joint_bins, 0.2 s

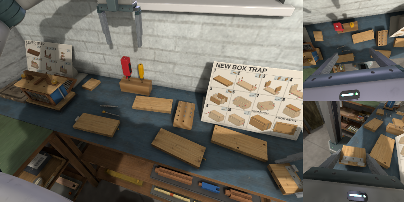R joints 76 72 -104 57 144 -101 -132, 443 -562 40, -27 77 -57, 94 33 0, 98. L joints 117 22 -96 72 -68 101 -129, 672 130 377, 0 0 -100, 0 -100 0, 128. Torso joints 712. Base. Camera 123 -168 636, 67 23 -70, 29 -96 -4

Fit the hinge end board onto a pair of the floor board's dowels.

150 136 117 159 119 143 154 174 128 128 128 127 128 128 128 255 127 128 128 128
